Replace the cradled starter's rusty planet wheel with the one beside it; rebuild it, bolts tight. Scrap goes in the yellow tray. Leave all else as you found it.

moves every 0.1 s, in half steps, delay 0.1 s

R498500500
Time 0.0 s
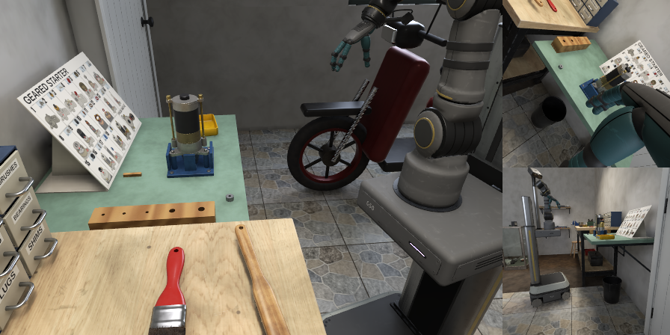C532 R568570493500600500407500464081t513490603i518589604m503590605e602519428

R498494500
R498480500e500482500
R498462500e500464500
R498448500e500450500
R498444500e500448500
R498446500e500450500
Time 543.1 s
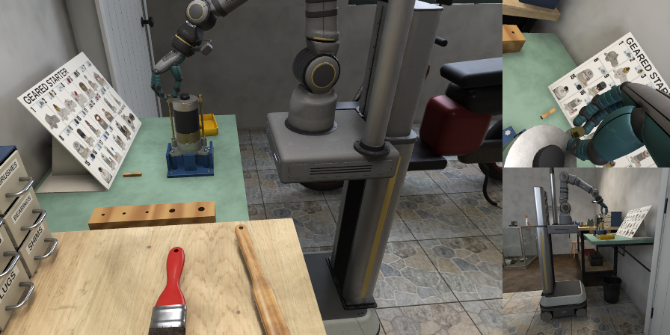C532 R445585476501600500409501459014t513526604i520552605m506552605e538505488

R496498500500380502500
R498500502498370502500
R498500500498366500500
R500502500498366500500
R500500500500366500500
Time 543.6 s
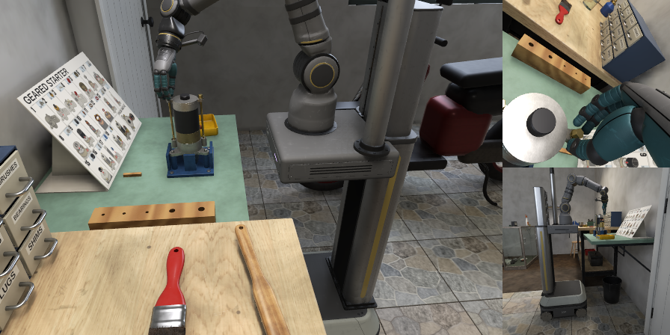C532 R445584476500600500479500402014t513526604i520552605m506552605e518510486

R502500500500366498500e411556485
R500500500500366498500
R500500500500366498500
R500500500500368500500
R500498500500398500500
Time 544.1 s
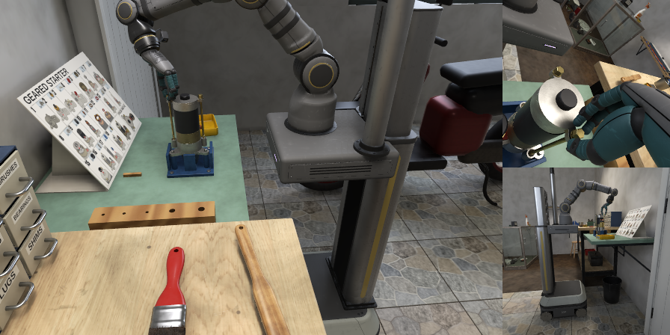C532 R445585476500600500575500434014t513526604i520552605m506552605e499522483

R500498500500442500500
hold
hold
hold
Rt500503500i500497500m500497500
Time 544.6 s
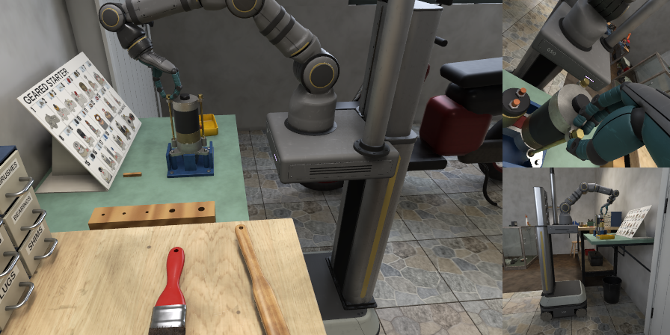C532 R445585476500600500597500475014t513526604i520552605m506552605e495525480

Rt500504500i500496500m500496500
Ri500495500m500496500
Rt500504500i500495500m500496500
Rt500499500i500495500m500495500
Ri500495500m499500500
Rt500504499i499499499m499499499
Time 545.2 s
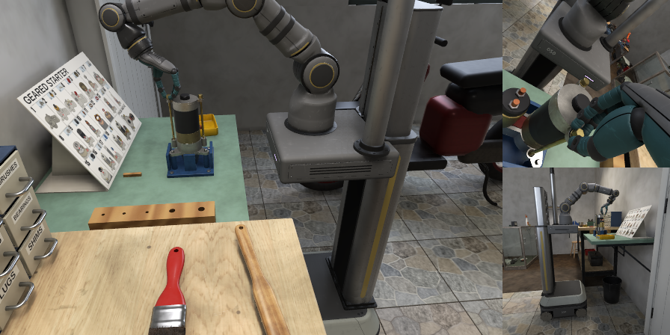C532 R445585476500600500597500475006t513529605i520547606m506548605e496525480

Rt501512497i499497498m499497498
Rt502516495i498496497m500494497
Rt501511496i499496498m500495498
R500500500500510500500i499495499m500495498
R500500500500552500500
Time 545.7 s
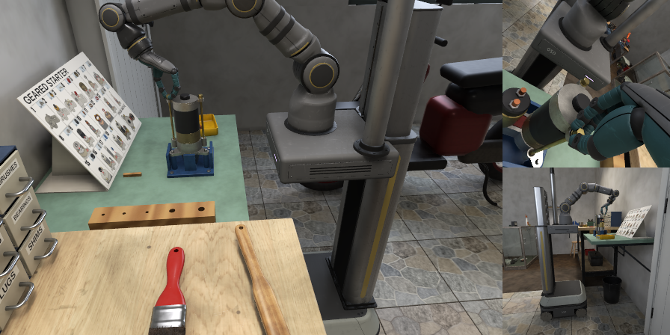C532 R445585476500600500597500475003t513531604i520546605m505547605e495525480

R500500500498594500500i499495498
R502498502498622500500t501511497i498495498
R502500502500630500500t502512496i498495498m500495498
R500498500500632500500t502514495m499494497
R500498500500632500500t502515494i498493497
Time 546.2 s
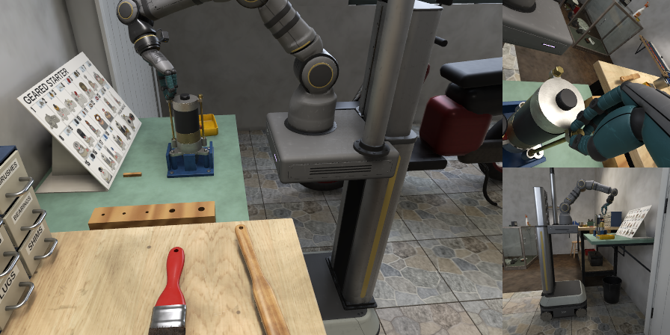C532 R445585476500600500559500419002t512531604i520545605m505546605e502519485

R500500502498632500500m499493497
R500498500500632500500
R500498500500632500500
R500500500500630500500
R500500502500622500500
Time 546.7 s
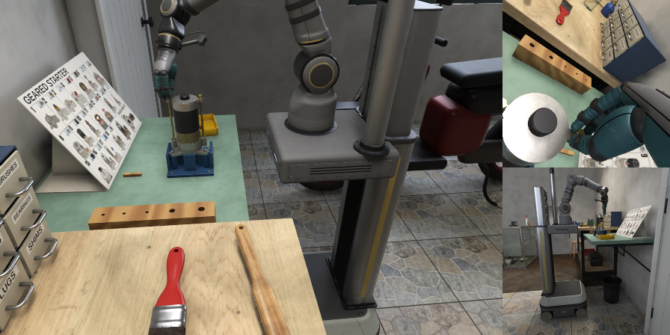C532 R445585476500600500459500409002t512531604i519545605m504546605e523508486

R500500502500612500500
R500500502500600500500
R498500502500588500500
R498500500500580500500
R498500500500576500500
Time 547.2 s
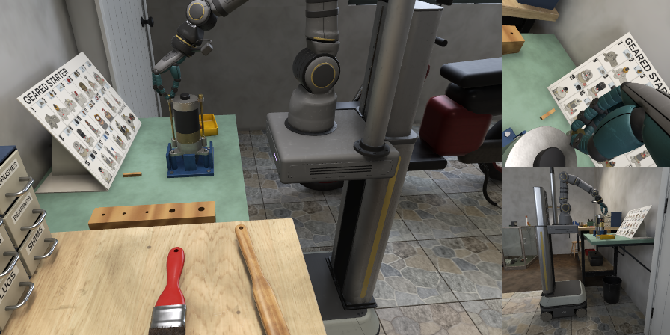C532 R445585476501600500404500472002t512532603i519546605m504546605e540505488

R498500500500578500500
R498500500500580500500
R498500502500584500500
R498500502500600500500
R498500502500616500500
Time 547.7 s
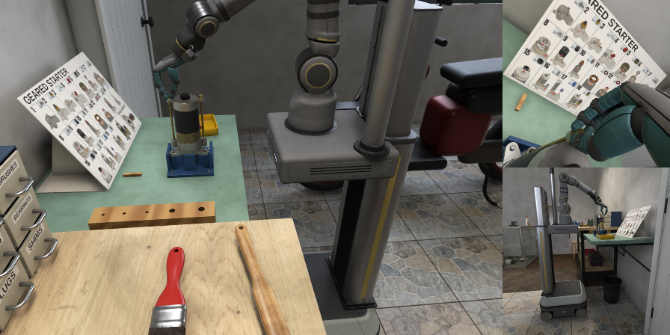C532 R445585476500600500406500533002t512532603i519546605m504546605e540505484

R496500502500628500500
R498500502500632500500
R498500502500634500500
R500500502500634500500
R500500502500634500500
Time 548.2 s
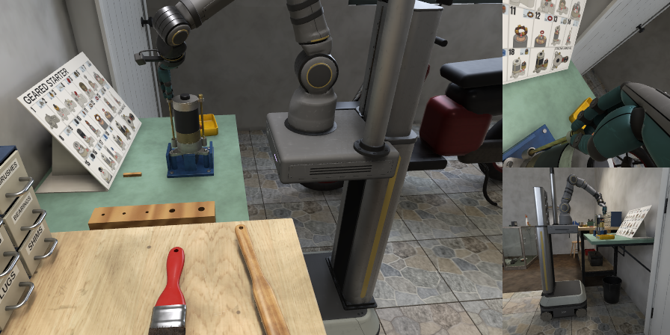C532 R445585476500600500475500597002t512532604i519546605m504546605e520509482

R500500502500632500500
R500500502500632500500e419554500
R500500502500628500500t502511496i499493497m500495497
R500500502500590500500t501504499i500497499m500498499
R500500502500546500500t500499500i500501500m500501500
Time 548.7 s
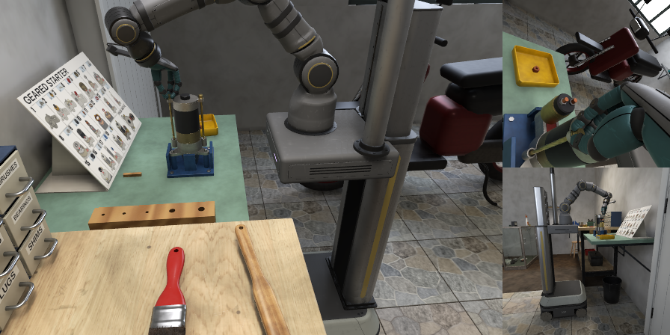C532 R445585476500600500571500570001t512532604i520546605m504546605e500521481

Rt500499500
Rt500498500i500503500m500502500
Rt500498500i499503500m500503500
Rt500498500i499503500m500504500
Ri499503500
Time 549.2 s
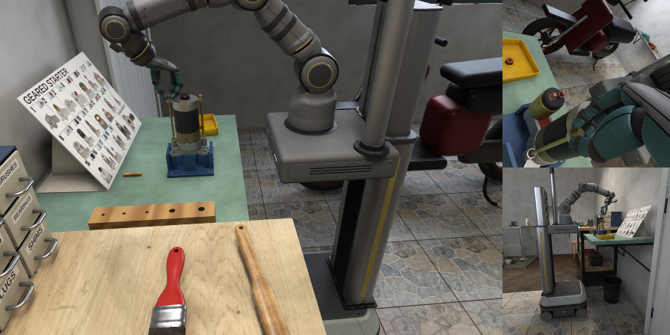C532 R445585476500600500584500554007t512529604i520548605m504548605e498523481

Ri500501500
Rt501500500i500502500m500501500
R500498500500494500500t501499500i501502500m501501500
R500498502500458500500
R500498502500412500500m501501500
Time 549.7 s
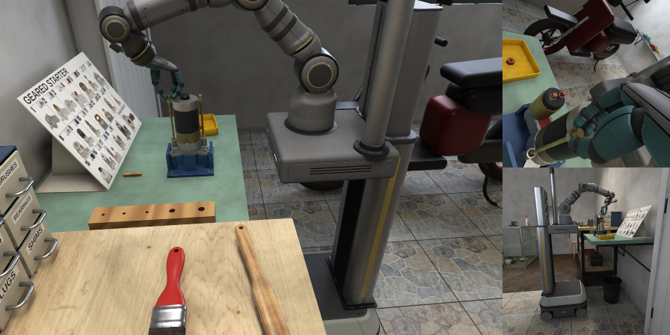C532 R445585476500600500582500557012t512527604i519552605m505551605e498523481

R502498500500380500500
R502498500500370500500
R502498500500368500500
R500498502500368500500
R500498502500368500500
